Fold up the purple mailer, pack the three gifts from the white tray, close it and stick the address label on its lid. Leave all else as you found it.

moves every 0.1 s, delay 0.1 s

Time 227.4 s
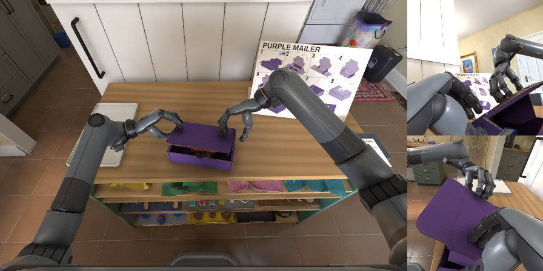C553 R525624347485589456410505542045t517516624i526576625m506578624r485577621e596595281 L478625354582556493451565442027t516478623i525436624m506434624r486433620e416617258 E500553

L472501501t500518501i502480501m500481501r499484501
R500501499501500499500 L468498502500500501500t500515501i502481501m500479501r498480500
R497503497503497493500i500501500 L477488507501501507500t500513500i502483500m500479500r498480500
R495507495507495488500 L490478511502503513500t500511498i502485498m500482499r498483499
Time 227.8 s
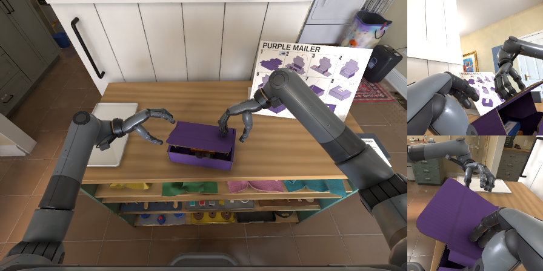C553 R525624346485589457410506542045t517516624i526577625m506578624r485577621e596595281 L467625355582557493450565442075t517502623i528410625m506411625r484413622e412615258 E500553

R494511493510495487500 L496475512503504517500i501490498
R494514491513496488500 L498478511502504517500r499494499
R494515491515497490500i500502501 L498480511502503517500
R495516492515498492500 L499483510502502517500
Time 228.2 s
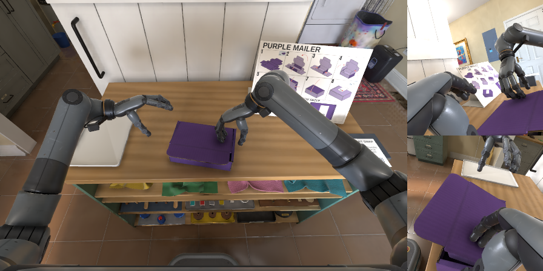C553 R523628344505595469409517538045t517516624i526577624m506577624r485577621e597594281 L463616360567574491434553447096t517512622i529394623m506394625r482396621e405608266 E500553

R496514494512499494500 L500486508502501517500
R497510495509500496500 L502488507501501517500
R498505497505500498500i500502500 L503491507500501517500
R500503499 L504494507500501518500
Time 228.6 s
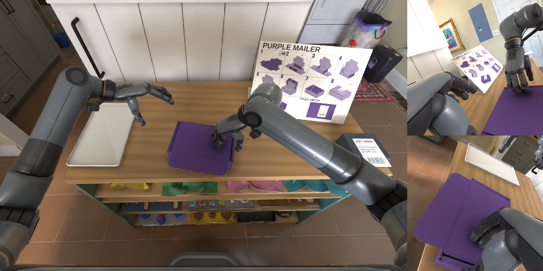C553 R522634342515598488410518540045t517516624i526577625m506578624r485577621e599596277 L462610364545589492421536450096t517513622i529394623m506393624r482394621e401601275 E500553

L505497506498500517500
L507499505497498517500
Ri500504500 L514504506497495516500
L524509506498493514500
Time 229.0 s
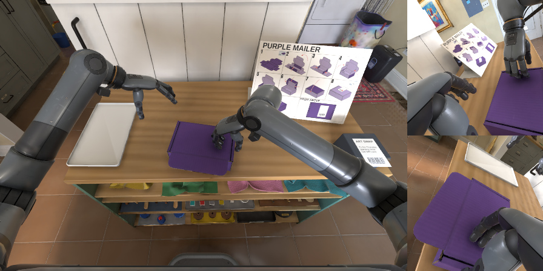C553 R522634342515598490410518540044t517516624i526576625m506578624r485577621e599596277 L464609366520597490415512450096t517513622i529394623m506393624r482393621e400594283 E500553

L534516508499491512500
L540521509501489511500
L543524508502488509500
Ri500504501 L541525507503488508500
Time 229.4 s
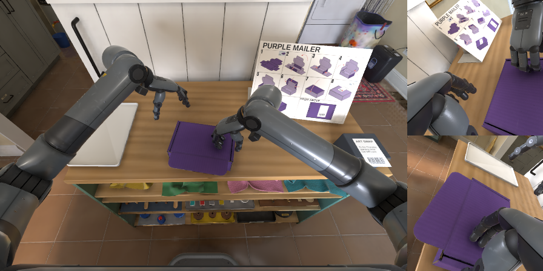C553 R522634342515598490410518540045t517516624i526577624m506578624r485577621e599596277 L477616369502599490421495438096t517513622i529394623m506393624r482393621e407593291 E500553

Rm500500501 L534521506503490506500
Ri500505500 L524515504502493504500
L512508502
L504503501
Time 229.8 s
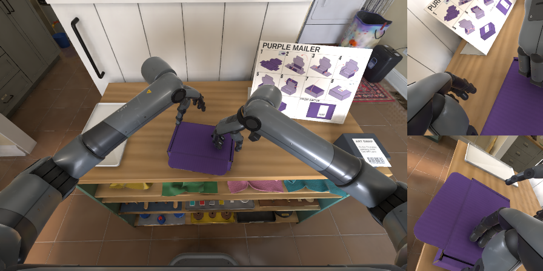C553 R522634342515598490410518540045t517516624i526577625m506578625r485577621e599596277 L491624372493599492432490427096t517513622i529394623m506393624r482393621e417595295 E500553

hold
L500500500
hold
Ri500502501
L500500499
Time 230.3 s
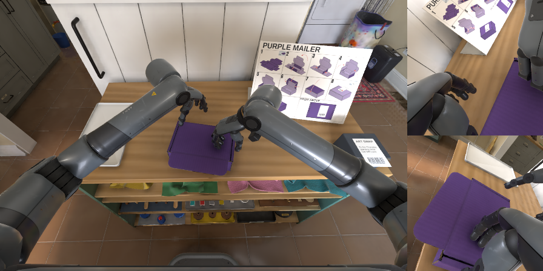C553 R522634342515598490410518540046t517516624i526579624m506577625r485577621e599596277 L492625372493599493433490427096t517513622i529394623m506393624r482393621e418595295 E500553

L499499498
Ri500501500m500501500
hold
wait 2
Rm500501500
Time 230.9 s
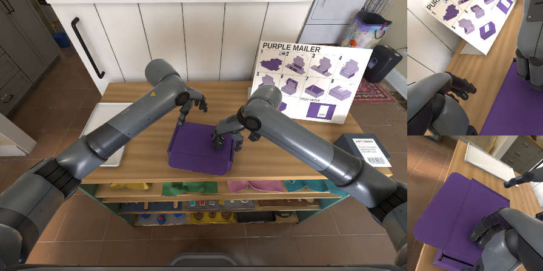C553 R522634342515598490410518540046t517516624i526578625m506578625r485577621e599596277 L492625371493600493433490427096t517513622i529394623m506393624r482393621e418596295 E500553

hold
Ri500500501
Rm500501500
hold
hold
Ri500500499m500499500
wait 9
Ri500499501
hold
hold
hold
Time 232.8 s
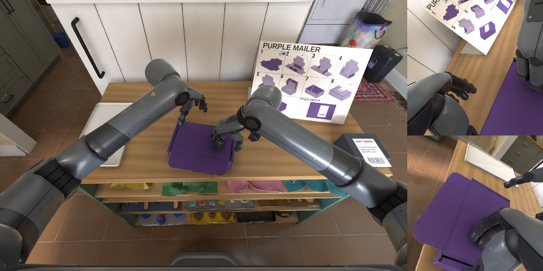C553 R522634342515598490410518540045t517516624i526578625m506577625r485577621e599596277 L492625371493600493433490427096t517513622i529394623m506393624r482393621e418596295 E500553

hold
hold
hold
hold
Ri500499500
hold
Ri500499499
hold
hold
hold
hold
Ri500501501
Rm500501501
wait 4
Ri500502500
hold
hold
hold
Rt500503500i500498500m500497500r500497500 L502506501498502502500
Rt500505500i500495500m500495500r500495500 L504512502496504504500
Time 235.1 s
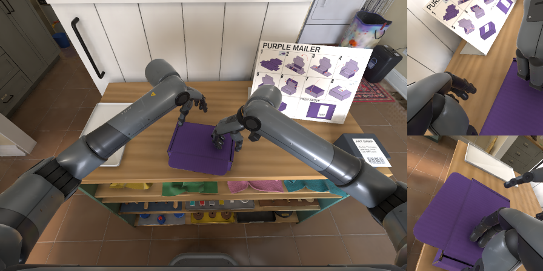C553 R522634342515598490410518540045t517516624i526577625m506578625r485577621e599596277 L492625371493600493433490427096t517513622i529394623m506393624r482393621e418596295 E500553

Rm500495500r500495500 L506517501494506506500
Rt500505500i499495500m500495500r500495500 L506521500494507506500
Rt499500500i500499500m500499500 L506522497495506505500
Rt500506499i500496499m500498499 L505521493497504503500
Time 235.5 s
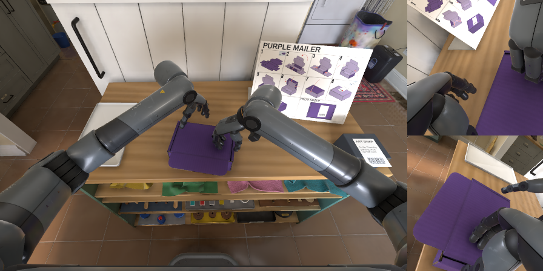C553 R522634342515598489410518540036t517521624i526573625m506573625r485572621e599596277 L494632371485598486428479434096t517513622i529394623m506393624r482393621e422594298 E500553

Rt501514497i499491498m500496499 L502514491
R501501500t502522494i499487497m500493498 L499507490
R501494500i499489498
R498487498501499500500t499490502i500505501m500502501 L499500498
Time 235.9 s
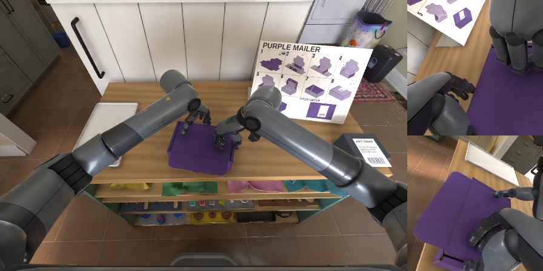C553 R522634342515598489410518540017t518533621i525565623m506568623r485570621e599596277 L494638367481597484426475437096t517513622i529394623m506393624r482393621e423596297 E500553

R488491490506496503500i501509503
R477497480510494506500
R474501473511493508500i500503501
R475502471511493507500
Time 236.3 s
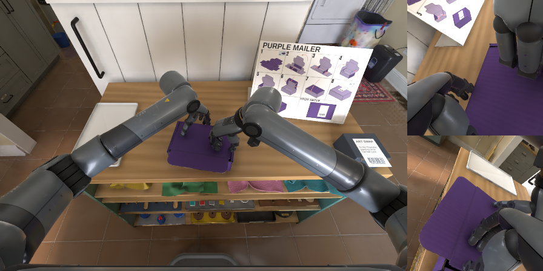C553 R516631338511599498408511537028t517525623i526570625m506570624r485570621e600597274 L494638367481597484426475437096t517513621i529394623m506393624r482393621e422596296 E500553

R478503469509495506500
R480503468506496505500
R483504466504497503500
R486505466
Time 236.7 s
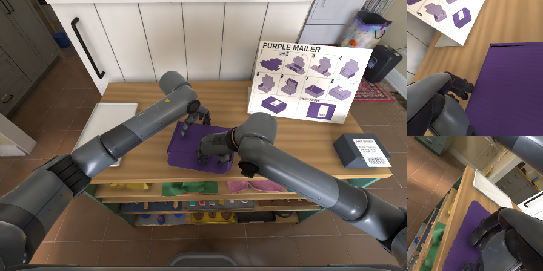C553 R506632325502599512405498530030t517523623i526570625m506570624r485570621e600602264 L494638367481597484426475437096t517513621i529394623m506393624r482393621e422596297 E500553

R491505472
R496505480
R499503489
hold
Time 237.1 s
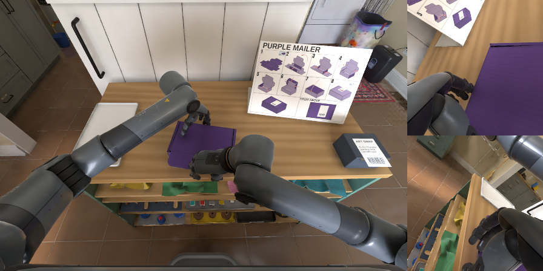C553 R502634313501599514404497529030t517523623i526570625m506570624r485570621e600605258 L494638367482597484426476437096t517513621i529394623m506393624r482393621e423596297 E500553

hold
hold
hold
hold
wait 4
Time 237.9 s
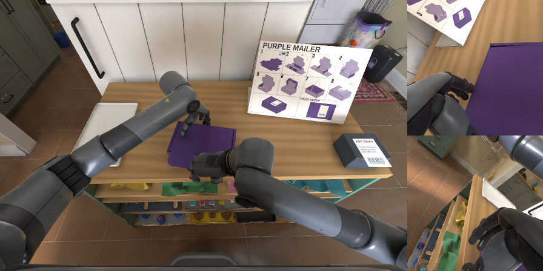C553 R501634312501599514404497529030t517523623i526570625m506570624r485570621e600605257 L494638367481597484426476437096t517513621i529394623m506393624r482393621e422596297 E500553

hold
hold
Rr500500499
hold
hold
hold
hold
Rr500500501
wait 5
R500510499 L501500500500501500500
R500520499r500501500 L501500500500501501500
R500521500500501500500 L500500499
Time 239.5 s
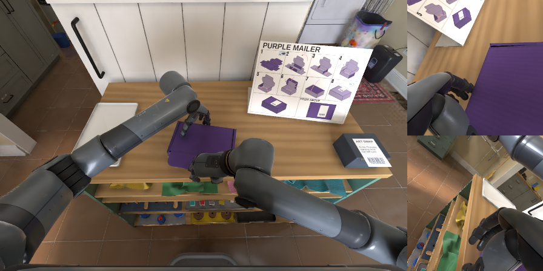C553 R501635312501599514404497529030t517523623i526570625m506570624r485570621e600606256 L494638367481597484426476437096t517513621i529394623m506393624r482393621e423596297 E500553

R500517500 L500500498
R501515501 L500500497499500500500
R501514504r500501501 L500500498498500501500
R502513508 L500499500498500502500
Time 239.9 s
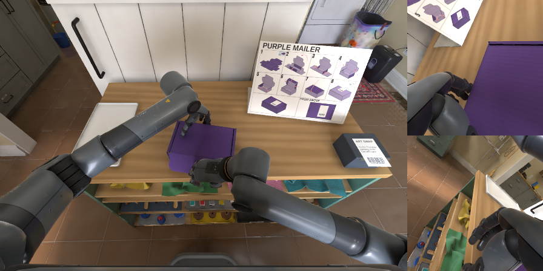C553 R501642313500599515404496529030t517523623i526570625m506570624r485570620e600607254 L494638366481597484426475438096t517513621i529394623m506393624r482393621e423596297 E500553

R503512509 L500499500498500502500
R503509510r500502502 L501499499498500502500
R502508509 L501499499498500503500
R502515506r500503502 L501499500498500503500
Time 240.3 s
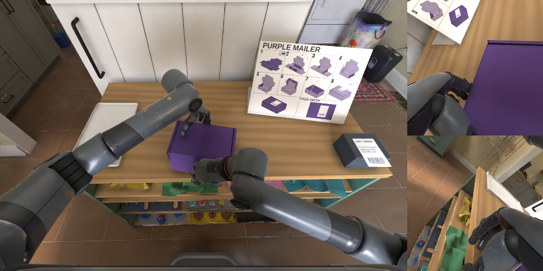C553 R502646315500599514404496529030t517523623i526570625m506570624r485569621e600607255 L494637366478596481427471438096t517513621i529393623m506393624r482393621e424595298 E500553

R502522503 L501500501498501502500i500503501
R503521502497500500500 L501500501498501502500
R503515504496500500500r499506502
R501502504499501500500r500504500 L501501501498500501500i499505502
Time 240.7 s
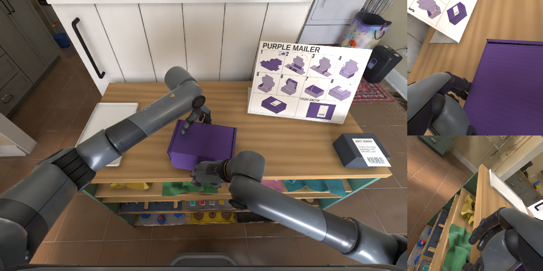C553 R502653316500599513404496528030t517523623i526570625m506570624r485570622e599608254 L494637366474594479428467439096t517513621i529391622m506393624r482393621e426593300 E500553

R501494502502501499500 L501500500498501502500
R501490501 L501499499497501503500i499506502
R500486502 L501498500495501504500
R500483503 L502497501494501506500i499507502
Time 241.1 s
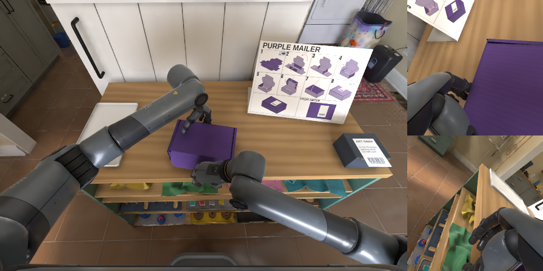C553 R502652316500599514404496529030t517523623i526570625m506570624r485572622e599607254 L495636366472593477429463440096t517513621i529391622m506393624r482393621e427592301 E500553

R500482504r500501500 L503496501494501507500i499507502
R501482504 L504496500493501507500i499507502
R501482504 L503496501492501508500i499507502
R501482505r500500499e499499506 L504496502492501509500i499508502
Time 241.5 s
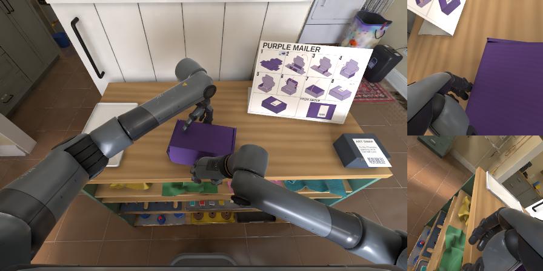C553 R502645316500599514404496528030t517523623i526570625m506570624r485572622e600606256 L495635367463587469433451443096t517513621i529393623m506393624r482393621e434588305 E500553

R501484506 L505496503492501510500i499509502
R502488509 Li499510503
R503492511r500500501 Li499512503
R501496508 L498500498500500499500i499513503
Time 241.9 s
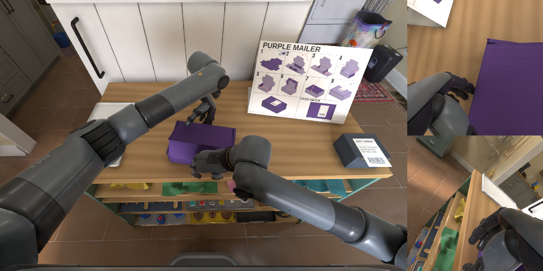C553 R502638318500599514404496529030t517523623i526570625m506570624r485571620e600605258 L497633368452579461440438449096t517513621i529397624m506393624r482393621e444582310 E500553

Li499510502
Li499509502
Li499506501
Rr500500499 L501500499
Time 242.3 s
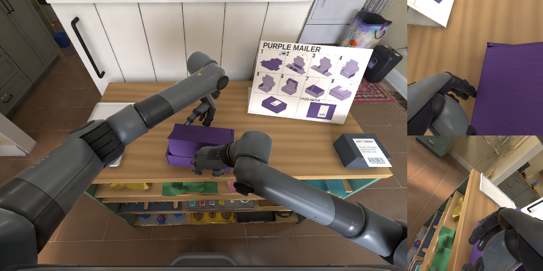C553 R503638320500599514404496529030t517523623i526570625m506570624r485570621e600605260 L497633368453579461440439448096t517513621i528404626m506393624r482393621e444582309 E500553

hold
Li500503500
hold
Li500503501
hold
Rr500501501
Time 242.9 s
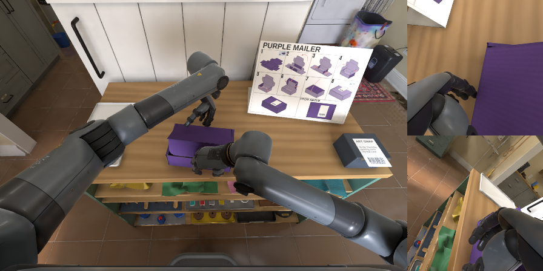C553 R503638320500599514404496529030t517523623i526570625m506570624r485570620e600605260 L497633368453579461440439448096t517513621i528404626m506393624r482393621e443582309 E500553

hold
Li500503500
Li500502500
Rr500501500 Li500501500
hold
Li500501500
L500500499i500501500
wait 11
Li500502500
hold
Li500503501
hold
hold
Li500504501
Rr500501500 Li500503500
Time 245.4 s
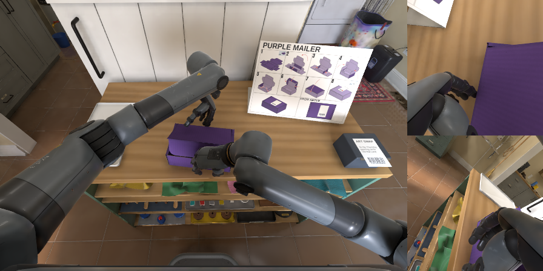C553 R503638320500599514404496529030t517523623i526570625m506570624r485570621e600605260 L497633368453579461440439448096t517513621i528404626m506393624r482393621e443582309 E500553

hold
Li500502500
Li500504501
hold
hold
Li500503501
hold
Li500502500
Li500501500
Li500500499
Li500501500
Li500501500
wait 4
Li500502501
hold
Li500503501
hold
Li500502500
R501496503500499500500 L497500496499499500500
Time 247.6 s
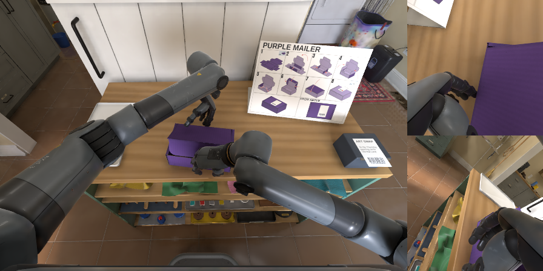C553 R503638320500599514404496529030t517523623i526570625m506570624r485570621e600605260 L497633368453579461440439448096t517513621i528403626m506393624r482393621e443582309 E500553

R503491506501496501500 L492500491499496500500i500501500
R503490509501496501500 L492501491500496499500i500503501
R502492511r500501500 L495501495501498499500
R501496509 L497502497503500497500
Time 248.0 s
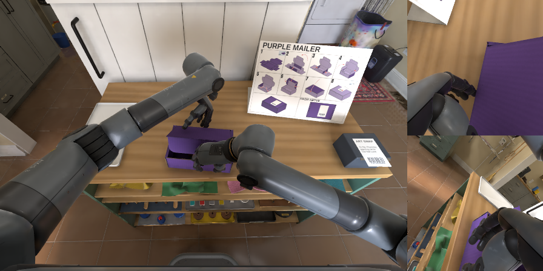C553 R504635323499599515403495524030t517523623i526570625m506570624r485570621e601603262 L494633365456580459442440445096t517513621i528401625m506393624r482393621e439584308 E500553

R501500506 L496504496505500495500
R500502502 L495505495506500494500
R500502502 L495505495506501493500i500503500
R500501503 L495507495507501491500
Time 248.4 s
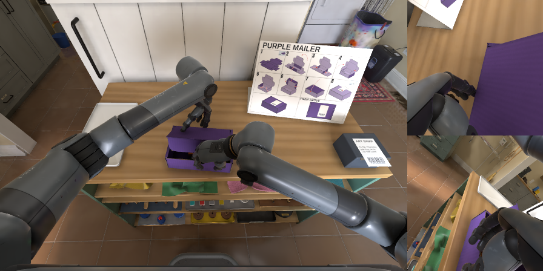C553 R504635324499599514403495524030t517523623i526570625m506570624r485570621e601602263 L494634365463586466437450440096t517513621i528401626m506393624r482393621e433588305 E500553

R500501502r500501501 L495509494509500489500
R500500502 L495510494510500489500i500505501
R499498502 L495511494510501490500t499498501i499505502
R500497502r500502500 L495513495508502491500t499497501i499506502
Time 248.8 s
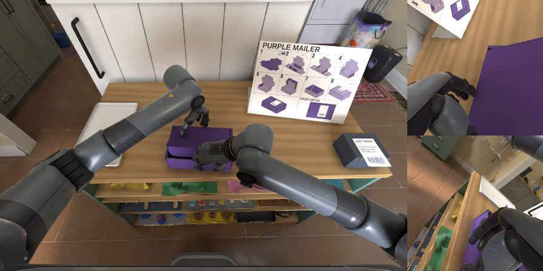C553 R504637323499599514403496523030t517523623i526570625m506570624r485570621e601603263 L493635364476594478432467434096t518515621i528402625m506393624r482393621e424594299 E500553

R500498502 L495515496507502491500i500504501
R499496501 L494514497506501492500t499495501i500503500
R498495499 L494514497505501493500t498493502i500501500
R498492495r500504500 L495513499505502495500t498493502i500501500
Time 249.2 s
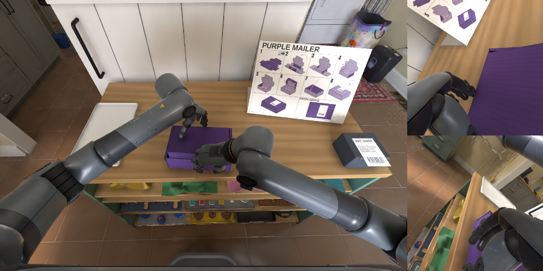C553 R504636322499599515403496523030t517523623i526570625m506570624r485569621e601603263 L492637364485598486430479432096t518515621i528402626m506393624r482393621e419598294 E500553

R498491490 L497508501504502496500t498494501
R498493490r500500499 Lt498494501i500502500
Rr500498500 Lt499494501
R500499499 Lt499495501i500502501
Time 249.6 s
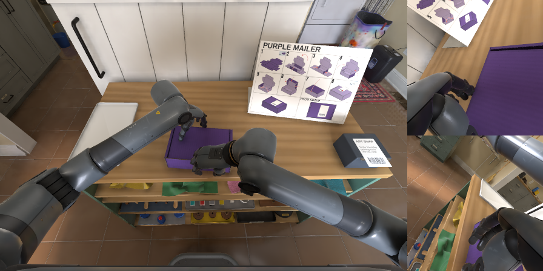C553 R503633318499599515403495525030t517523623i526570625m506570624r485572621e602603261 L492639364489599490428485432096t517511622i528402625m506393624r482393621e417600290 E500553

Li500504501
Li500503501
Lt500496501i500502500
Li500501500
hold
R500500500
hold
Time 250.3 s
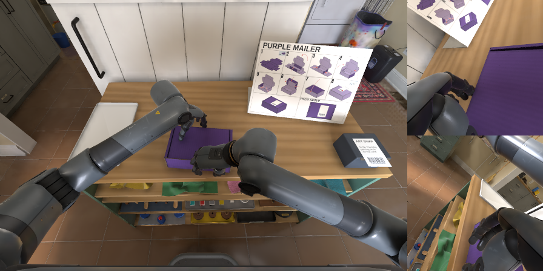C553 R503633318499599515403495525030t517523623i526570625m506570624r485570621e602603260 L492639364489599490428485432096t517511622i528403626m506393624r482393621e417600290 E500553

Lt500497500
Li500502500
Lt500497501i500502501
Lt500497501i500503501
hold
Lt501497501i500501500
hold
Li500499499
Lt501496501
Li500501500
Li500502501
Lt501498500i500503501
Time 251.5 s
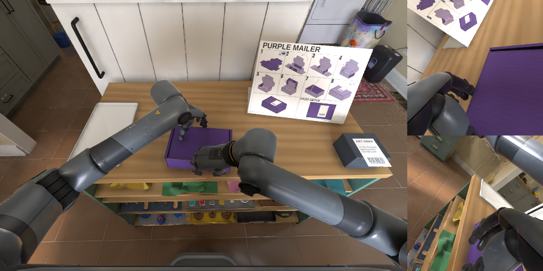C553 R503633318499599515403495525030t517523623i526570625m506570624r485570621e602603260 L492639364489599490428485432096t517510622i528402625m506393624r482393621e417600290 E500553

hold
Lt501497500i500502500
Lt501497501i500502501
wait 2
Li500501500
hold
Li500499499
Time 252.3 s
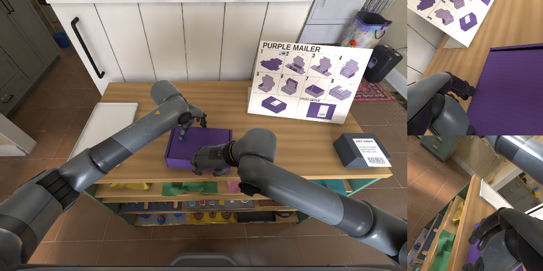C553 R503633318499599515403495525030t517523623i526570625m506570624r485570621e602603260 L492639364489599490428485432096t517511622i528403626m506393624r482393621e416600290 E500553

hold
hold
Li500498500
Li501494499
Li501493498
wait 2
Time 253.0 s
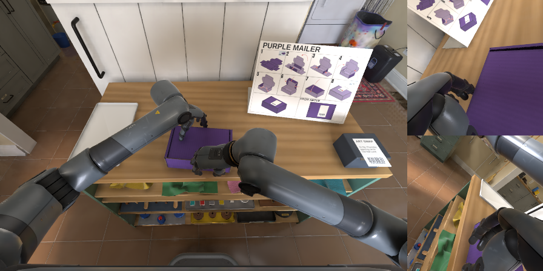C553 R503633318499599515403495525030t517523623i526570625m506570624r485570621e602603260 L492639364489599490428485433096t517510622i529396624m506393624r482393621e417600290 E500553

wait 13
Lt500498500
R500499500t500498500i500503500m500503500r500503500 L500502501t500491503i499506501m500503500r500503500
R500492499 L500494504t500485502i499513501m500508500r501509500e498495504
R502483499500501500500t500498500 L500483507t500481502i498516501m500512500r501513500
R515480507499506502500 L495472505501506499500t500487500i499514500m500512500r501513500
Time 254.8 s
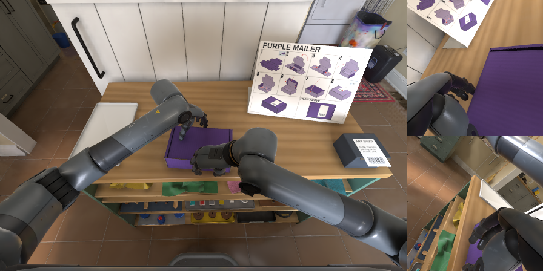C553 R503632318499599515403495525034t517522623i526572625m506572624r485572621e602603261 L492638365489599490428485433091t517506623i528400624m506396624r482397621e416599291 E500553

R531482516498512503500 L488465501502513497500t499491499i499514500m500512500r501513500
R539484519498516504500 L484467498503516497500t499490499i499514500m500512500r501513500
R540485520498517504500e515490479 L481473498502517497500t500488500i499513500m500512500r501513500
R540485521498516504500e512491481 L478481499502517496500t500495500i500505500m500512500r501512500
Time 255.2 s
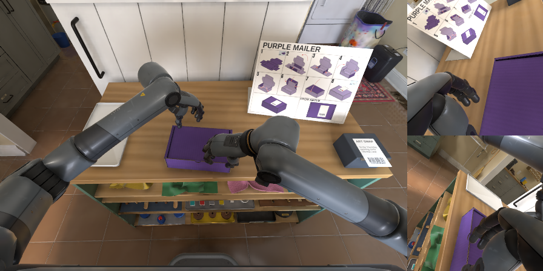C553 R515624323497599513409492540035t517521623i526573625m506573624r485573621e608598256 L488625366491599494418489444057t517489623i527419624m506412624r484414621e411594293 E500553

R540485522498516504500 L475488501502516496500t500497500i500504500m500511500r500505500
R540485522498517504500 L473494501501516496500t500498500m500505500r500505500
R539485521498516503500 L471495500501516495500m500504500
R532488517498513503500 L475497500501513496500t500501500i500499500m500500501
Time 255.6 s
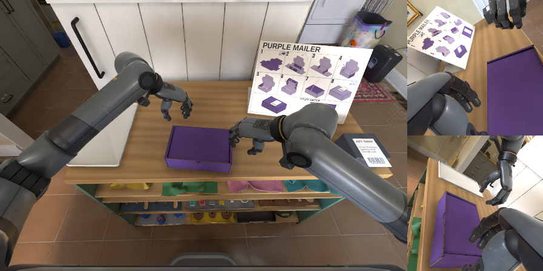C553 R532617332493599511422487562035t517521623i526573625m506573624r485573621e613594248 L477619366496600499406496467040t517482623i526426624m506425624r485424621e405590291 E500553

R523491513499510502500 L480499501500509498500t500495500i500503500m500502500
R513496507 L489500501500505499500t500499500i500500501
R505499502500502500500 Lt500495499i500502500m500502499
Lt500501500i500499500
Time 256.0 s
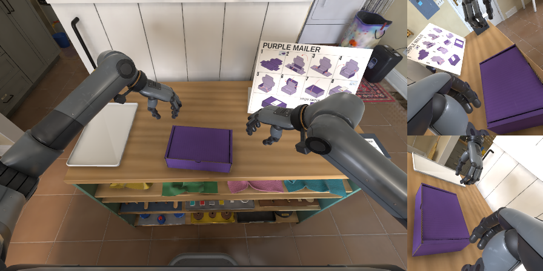C553 R543613337491599510433486573035t517521623i526573625m506573624r485573621e615592245 L469618366500600501402500481036t517479624i526428625m506426625r485426621e401588289 E500553

Lt500501500
hold
hold
B496500500
